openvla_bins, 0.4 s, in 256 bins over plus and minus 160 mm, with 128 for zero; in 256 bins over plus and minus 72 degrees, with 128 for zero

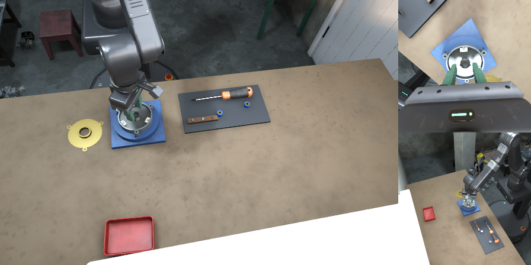R -187 -63 785, -6 47 88, -34 82 -46, 37. Base. Camera 750, 6 -47 -88

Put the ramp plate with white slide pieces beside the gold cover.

126 134 137 128 128 128 87 128 128 128
